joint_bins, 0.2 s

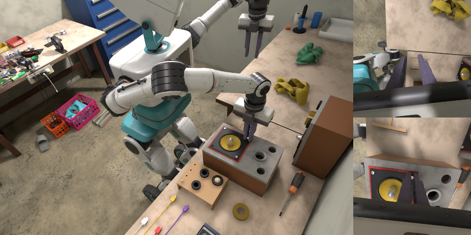R joints 125 2 -130 85 -46 63 153, 463 -11 140, 0 0 -100, 100 -7 0, 7. L joints 138 67 -105 116 -60 108 -31, 335 310 297, 0 0 -100, 99 12 0, 31. Torso joints 270. Base. Camera 607 -576 853, -46 52 -72, 82 55 -12

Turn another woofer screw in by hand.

129 128 127 128 129 127 136 36 128 128 128 128 128 128 128 62 128 128 128 128
